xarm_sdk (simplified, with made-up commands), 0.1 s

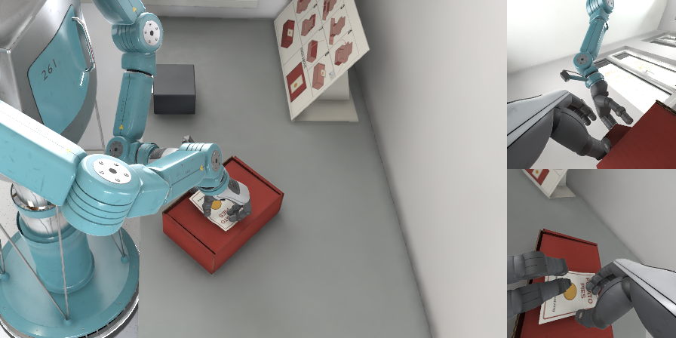R 470 -60 877, -22 -8 -97, 91 34 -24, 39, tips 15 19 124, 21 72 125, 5 74 125. L 415 -8 899, 93 -21 -29, -27 12 -96, 41, tips 22 -18 124, 21 -74 125, 4 -75 125. Base. Camera 567 -755 1956, -4 61 -79, 97 20 11
right.set_servo_cartesian([469.7, -60.3, 876.7, -166.3, -0.5, 110.5])
right.set_gripper_position(347)
right.move_thumb(14.9, 18.6, 124.4)
right.move_index(21.5, 72.0, 125.1)
right.move_middle(4.6, 73.6, 124.8)
left.set_servo_cartesian([415.4, -8.4, 899.0, -106.7, 3.0, -103.6])
left.set_gripper_position(364)
left.move_thumb(21.6, -18.4, 124.0)
left.move_index(20.8, -74.3, 125.2)
left.move_middle(4.0, -74.8, 125.0)
base.move(0.0, 0.0, 0.0)

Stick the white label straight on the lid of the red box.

right.set_servo_cartesian([468.6, -64.6, 865.6, -165.0, 0.1, 110.2])
right.set_gripper_position(499)
right.move_thumb(15.1, 19.3, 124.4)
right.move_index(22.4, 93.4, 125.1)
right.move_middle(3.5, 85.5, 127.8)
left.set_servo_cartesian([403.8, -2.9, 889.3, -108.3, 3.7, -104.1])
left.set_gripper_position(565)
left.move_thumb(10.5, 4.2, 120.5)
left.move_index(20.3, -73.5, 125.2)
left.move_middle(4.0, -74.9, 125.0)
base.move(-0.2, 0.1, 0.0)
